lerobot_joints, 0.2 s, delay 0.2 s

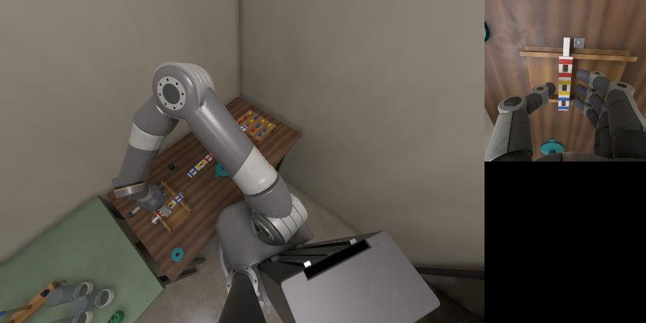R joints -22 47 43 114 -64 46 58, 335 412 84, 2 0 -100, 89 46 2, 36, tips 0 -31 176, 30 29 178, 0 29 178, -30 28 178. Torso joints 756. Base. Camera 3 133 869, 47 -18 -86, -36 -93 0
{"j1.pos": -21.8, "j2.pos": 46.7, "j3.pos": 42.5, "j4.pos": 113.6, "j5.pos": -63.5, "j6.pos": 46.4, "j7.pos": 57.8, "grip.pos": 24, "thumb_x.pos": 0.0, "thumb_y.pos": -30.6, "thumb_z.pos": 175.7, "index_x.pos": 30.3, "index_y.pos": 28.6, "index_z.pos": 178.3, "middle_x.pos": 0.0, "middle_y.pos": 28.8, "middle_z.pos": 178.5, "ring_x.pos": -30.3, "ring_y.pos": 28.3, "ring_z.pos": 178.2, "t1.pos": 755.8, "forward.pos": 0.0, "left.pos": 0.0, "turn_left.pos": 0.0}

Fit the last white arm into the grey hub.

{"j1.pos": -22.0, "j2.pos": 46.7, "j3.pos": 42.3, "j4.pos": 113.8, "j5.pos": -63.9, "j6.pos": 45.8, "j7.pos": 58.3, "grip.pos": 24, "thumb_x.pos": 0.0, "thumb_y.pos": -30.7, "thumb_z.pos": 175.6, "index_x.pos": 30.3, "index_y.pos": 27.9, "index_z.pos": 178.3, "middle_x.pos": 0.0, "middle_y.pos": 28.1, "middle_z.pos": 178.4, "ring_x.pos": -30.3, "ring_y.pos": 28.5, "ring_z.pos": 178.2, "t1.pos": 755.7, "forward.pos": 0.3, "left.pos": 0.0, "turn_left.pos": 0.0}
